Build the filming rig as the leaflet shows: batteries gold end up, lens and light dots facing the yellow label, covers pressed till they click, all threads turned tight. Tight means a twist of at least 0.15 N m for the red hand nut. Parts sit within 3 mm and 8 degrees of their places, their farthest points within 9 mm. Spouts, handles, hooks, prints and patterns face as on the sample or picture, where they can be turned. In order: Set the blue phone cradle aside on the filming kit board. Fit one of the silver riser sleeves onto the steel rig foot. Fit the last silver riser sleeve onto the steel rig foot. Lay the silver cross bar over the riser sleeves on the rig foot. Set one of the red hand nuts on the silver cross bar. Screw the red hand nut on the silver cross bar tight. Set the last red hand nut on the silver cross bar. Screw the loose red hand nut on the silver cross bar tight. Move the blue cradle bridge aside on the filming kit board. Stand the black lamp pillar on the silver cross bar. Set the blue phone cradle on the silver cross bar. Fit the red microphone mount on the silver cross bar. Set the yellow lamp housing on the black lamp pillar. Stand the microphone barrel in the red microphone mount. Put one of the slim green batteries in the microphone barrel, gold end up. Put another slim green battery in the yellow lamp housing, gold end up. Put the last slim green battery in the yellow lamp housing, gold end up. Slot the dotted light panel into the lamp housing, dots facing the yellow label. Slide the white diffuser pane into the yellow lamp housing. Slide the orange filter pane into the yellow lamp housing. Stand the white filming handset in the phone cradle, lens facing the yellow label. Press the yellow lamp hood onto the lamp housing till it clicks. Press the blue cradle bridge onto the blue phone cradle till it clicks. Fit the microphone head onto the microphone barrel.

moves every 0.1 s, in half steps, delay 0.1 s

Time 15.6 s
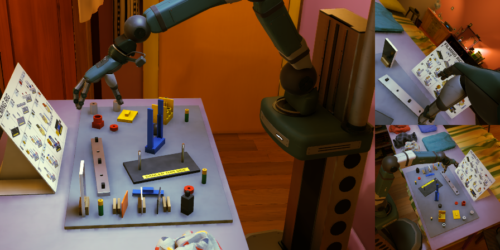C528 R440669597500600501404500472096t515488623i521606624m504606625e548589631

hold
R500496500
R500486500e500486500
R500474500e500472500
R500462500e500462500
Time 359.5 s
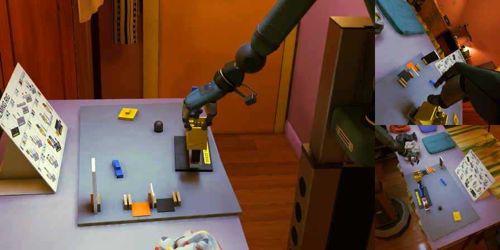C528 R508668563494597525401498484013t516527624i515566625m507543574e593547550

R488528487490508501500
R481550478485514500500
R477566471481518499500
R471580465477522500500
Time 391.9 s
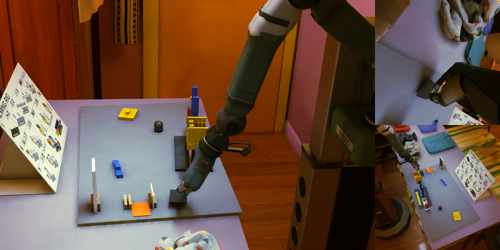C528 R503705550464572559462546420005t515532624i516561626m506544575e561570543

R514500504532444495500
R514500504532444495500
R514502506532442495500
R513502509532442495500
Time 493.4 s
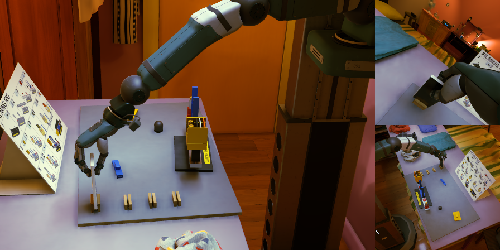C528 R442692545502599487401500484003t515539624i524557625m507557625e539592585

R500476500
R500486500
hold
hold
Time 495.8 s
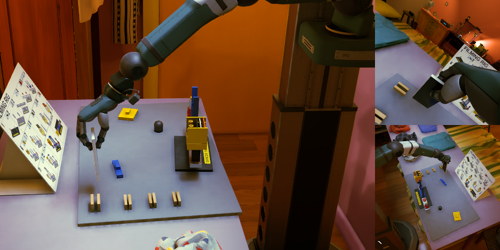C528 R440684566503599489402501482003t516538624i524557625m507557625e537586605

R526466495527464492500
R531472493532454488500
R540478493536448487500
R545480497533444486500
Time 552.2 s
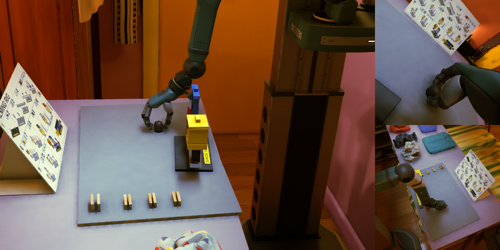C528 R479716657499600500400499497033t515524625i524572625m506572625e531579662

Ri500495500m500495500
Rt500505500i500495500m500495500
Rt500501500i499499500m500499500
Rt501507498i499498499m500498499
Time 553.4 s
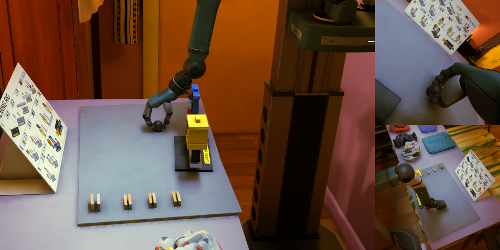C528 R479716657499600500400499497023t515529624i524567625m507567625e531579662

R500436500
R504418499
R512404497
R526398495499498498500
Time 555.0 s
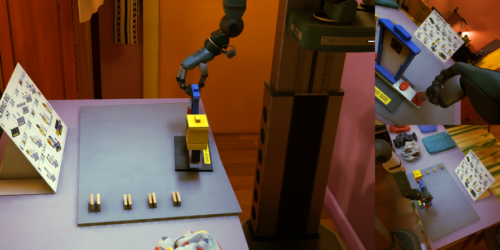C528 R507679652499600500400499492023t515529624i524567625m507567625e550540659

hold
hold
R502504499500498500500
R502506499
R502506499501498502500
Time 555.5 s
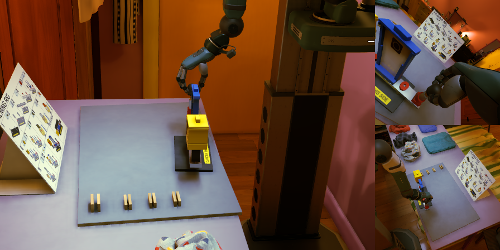C528 R507680652499600500400499492023t515529624i524567625m507567625e550540659

R502506499
R502508499
R502510499
R500510500
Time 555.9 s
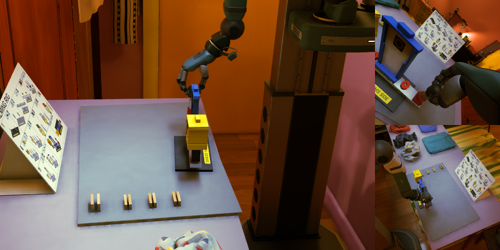C528 R508681652499600500400499491023t515529624i524567625m507567625e548542659

R500510500
R500510500
R500510500
R500510500
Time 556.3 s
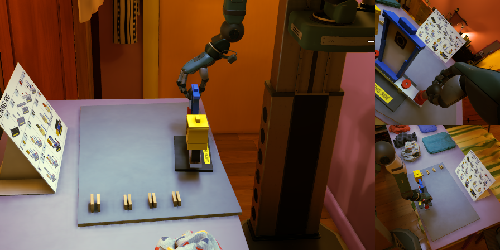C528 R508683652499600500400499491023t515529624i524567625m507567625e547544659

R500510500
hold
hold
R500504500
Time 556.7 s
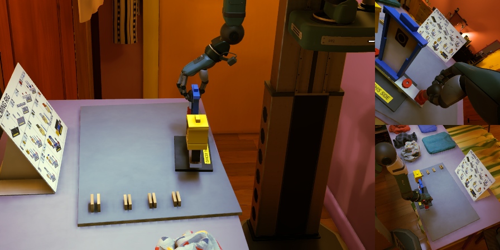C528 R508685652498600500400498491023t515529624i524566625m507567625e546545659

hold
Rt501514496i499493498m499493498
R500508500t502519494i499491497m499491496
R500510500
R500512500t502520494i499491498m500491497
R500512500
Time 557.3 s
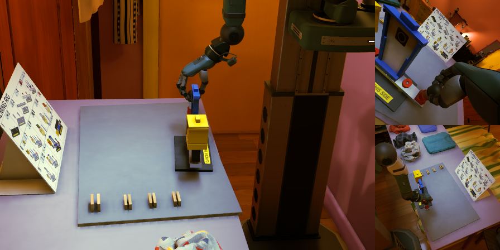C528 R508686652498600500400498491021t515529624i524565625m506566624e545546659

R500514500
R500516500
hold
hold
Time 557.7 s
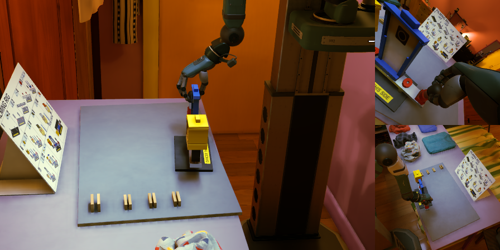C528 R507686652498600500400498491021t515529624i524565625m506566624e545546659

hold
R500506500
R500500500
R500500500
hold
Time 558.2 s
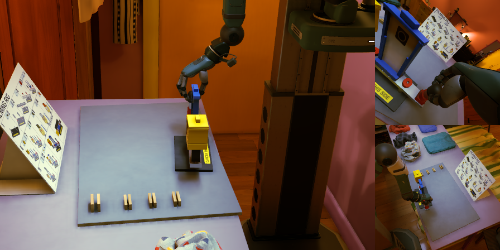C528 R507686652499600500400499491021t515529624i524565625m506566625e545546659

hold
Rt501510498i499495499m500495499
Rt500499500i500499500m500499500
Rt500498500i500502500m500502500
Rt500496500i500504500m500504500
Rt500490500i500511500m500511500
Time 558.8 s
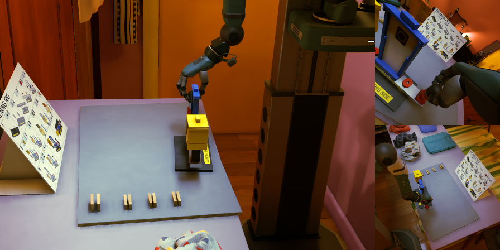C528 R507686652499600500400499491025t515527624i524566626m507567625e545546659

R500500500t500489500i500510500m500511500
Rt500493500i500506500m500505500
hold
hold
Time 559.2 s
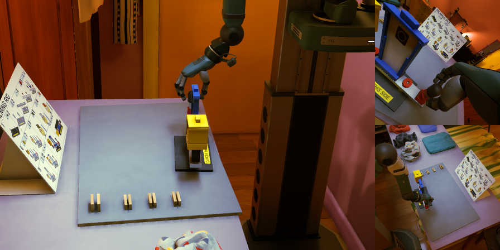C528 R508686652499600500400499491045t515518624i524577626m507578625e545546659

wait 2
R500498500
R500490500
R500476500
R502458499
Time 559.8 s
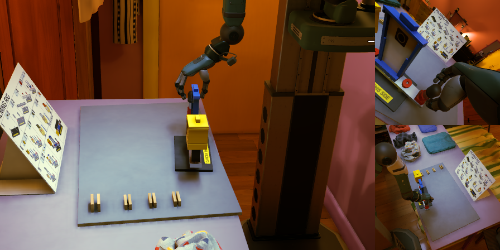C528 R508684652499600500400499491044t514517624i524577626m507576625e546545659

R501440498500498500500
R505426488502496499500
R511416472500492500500
R519420451500486500500
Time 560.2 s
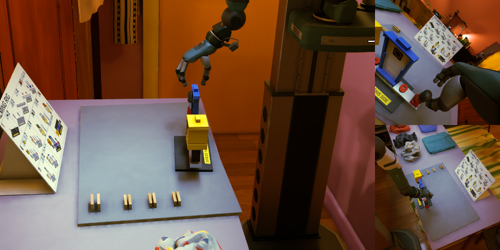C528 R508671650499600501401499489044t514517624i524577626m507576625e555535659

R527438429499480498500
R532454416499476498500
R531464407499474498500
R533468407500474500500
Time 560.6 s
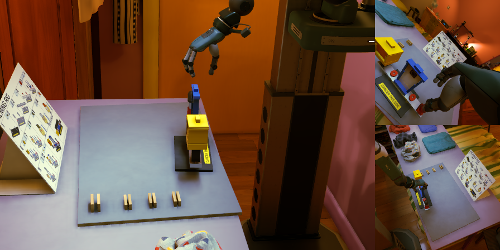C528 R514658635499600501403499474044t515517624i524577626m507576625e570524654

R535472406500474500500
R532474411500476500500
R528476419499478498500
R523480431498482499500
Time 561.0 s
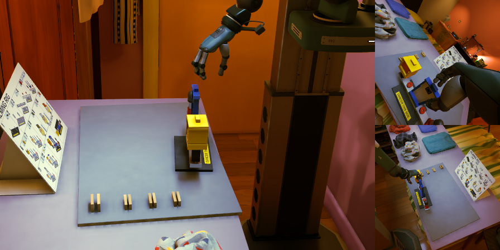C528 R520652617499600501410499457044t515517624i524577626m507576625e578520649

R521484444498486501500
R516488456498488501500
R513490467500492500500
R508494479499496498500
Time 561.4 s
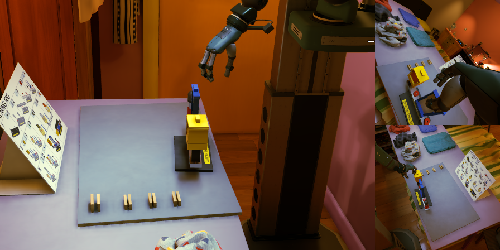C528 R524649607499600501415499448044t515517624i524577626m507576625e583518646

R505498490500498500500
hold
R502500499500500500500
hold
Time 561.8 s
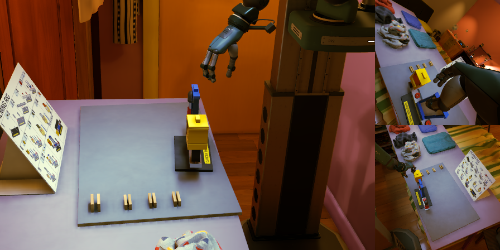C528 R525648605499600500416499447044t515517624i524577626m507576625e584518645

hold
hold
hold
hold
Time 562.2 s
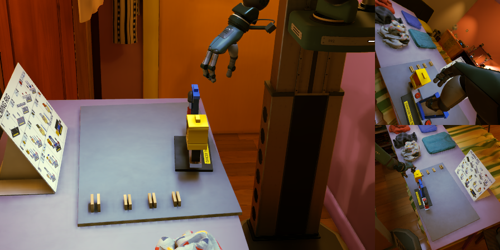C528 R525648605499600500415499447044t515517624i524577626m507576625e584518645

hold
hold
hold
hold
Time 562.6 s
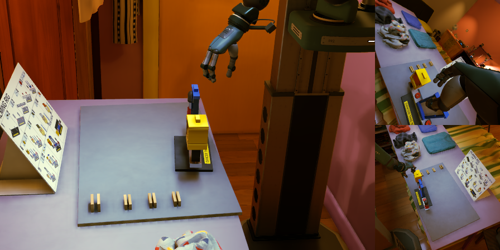C528 R525648605499600500415499447044t515517624i524577626m507576625e584518645

done
